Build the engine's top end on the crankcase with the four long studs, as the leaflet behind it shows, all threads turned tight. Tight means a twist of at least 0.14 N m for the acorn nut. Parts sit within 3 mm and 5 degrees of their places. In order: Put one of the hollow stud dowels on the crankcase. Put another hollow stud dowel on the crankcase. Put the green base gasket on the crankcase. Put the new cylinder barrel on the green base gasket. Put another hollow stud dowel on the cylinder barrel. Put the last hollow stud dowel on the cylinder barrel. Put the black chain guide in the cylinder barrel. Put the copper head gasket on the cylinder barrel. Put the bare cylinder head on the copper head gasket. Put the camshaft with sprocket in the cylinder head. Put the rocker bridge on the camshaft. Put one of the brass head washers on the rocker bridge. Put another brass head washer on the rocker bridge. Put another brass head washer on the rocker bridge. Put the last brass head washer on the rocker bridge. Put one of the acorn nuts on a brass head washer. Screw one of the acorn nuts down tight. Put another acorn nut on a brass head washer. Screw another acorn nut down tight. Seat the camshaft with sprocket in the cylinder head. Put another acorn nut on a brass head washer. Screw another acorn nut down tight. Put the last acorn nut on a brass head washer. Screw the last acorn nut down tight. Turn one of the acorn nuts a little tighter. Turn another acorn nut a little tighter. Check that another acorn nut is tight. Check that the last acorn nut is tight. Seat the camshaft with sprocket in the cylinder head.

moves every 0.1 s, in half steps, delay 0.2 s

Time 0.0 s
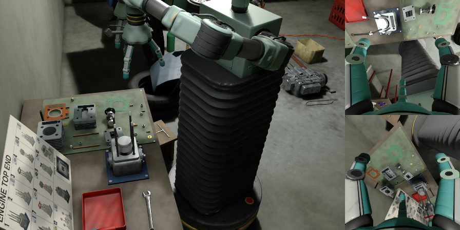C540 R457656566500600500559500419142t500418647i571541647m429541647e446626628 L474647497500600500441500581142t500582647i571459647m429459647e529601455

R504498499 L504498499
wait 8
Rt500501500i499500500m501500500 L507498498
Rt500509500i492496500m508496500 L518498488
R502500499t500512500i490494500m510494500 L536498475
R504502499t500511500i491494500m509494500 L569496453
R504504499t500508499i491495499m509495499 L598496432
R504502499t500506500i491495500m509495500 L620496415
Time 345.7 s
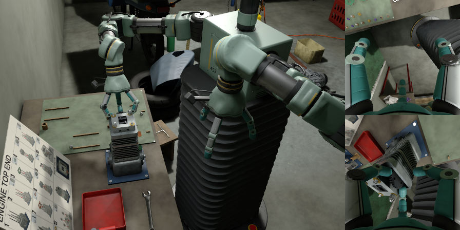C540 R458693484512593464575516565051t500467634i529517634m471517634e443648574 L536647410500600500449500586142t500582647i571459647m429459647e595611380

hold
hold
hold
hold
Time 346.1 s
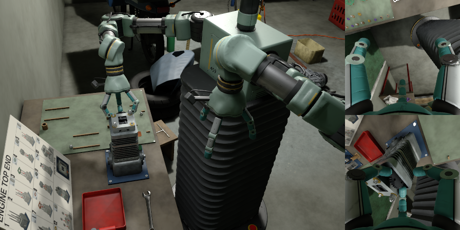C540 R458693484512593464575516565051t500467634i529517634m471517634e443648574 L536647410500600500449500586142t500582647i571459647m429459647e595611380

hold
hold
hold
hold
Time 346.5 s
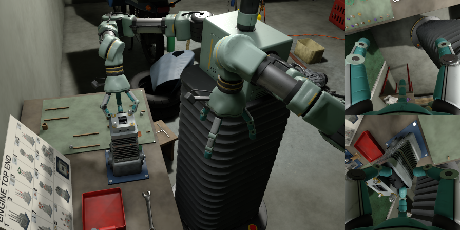C540 R458693484512593464575516565051t500467634i529517634m471517634e443648574 L536647410500600500449500586142t500582647i571459647m429459647e595611380

hold
hold
hold
hold
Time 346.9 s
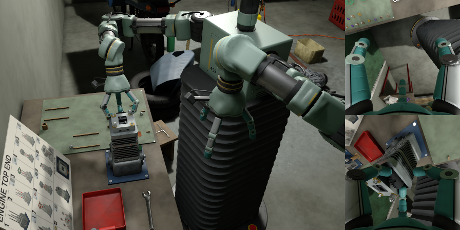C540 R458693484512593464575516565051t500467634i529517634m471517634e443648574 L536647410500600500449500586142t500582647i571459647m429459647e595611380

hold
hold
hold
hold
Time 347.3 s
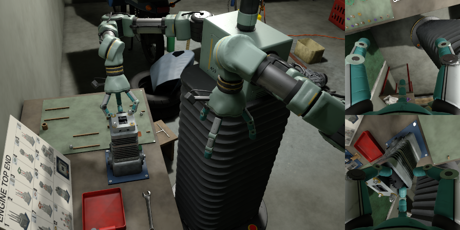C540 R458693484512593464575516565051t500467634i529517634m471517634e443648574 L536647410500600500449500586142t500582647i571459647m429459647e595611380

hold
hold
hold
hold
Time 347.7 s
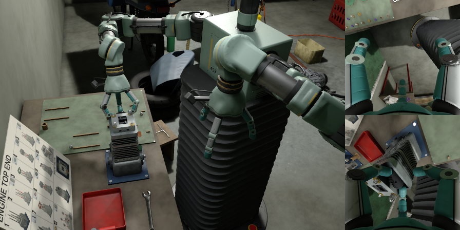C540 R458693484512593464575516565051t500467634i529517634m471517634e443648574 L536647410500600500449500586142t500582647i571459647m429459647e595611380

hold
hold
hold
hold
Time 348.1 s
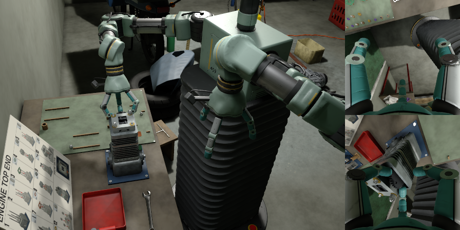C540 R458693484512593464575516565051t500467634i529517634m471517634e443648574 L536647410500600500449500586142t500582647i571459647m429459647e595611380

hold
hold
hold
hold
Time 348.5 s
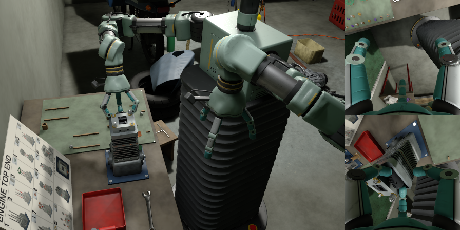C540 R458693484512593464575516565051t500467634i529517634m471517634e443648574 L536647410500600500449500586142t500582647i571459647m429459647e595611380

hold
hold
hold
hold
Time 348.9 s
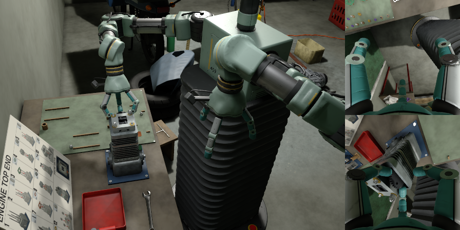C540 R458693484512593464575516565051t500467634i529517634m471517634e443648574 L536647410500600500449500586142t500582647i571459647m429459647e595611380

hold
hold
hold
hold
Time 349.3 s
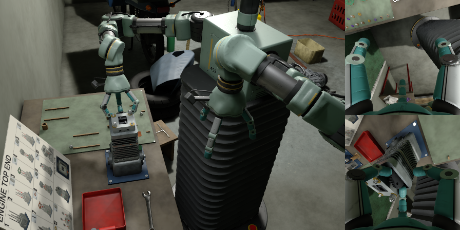C540 R458693484512593464575516565051t500467634i529517634m471517634e443648574 L536647410500600500449500586142t500582647i571459647m429459647e595611380

hold
hold
hold
hold
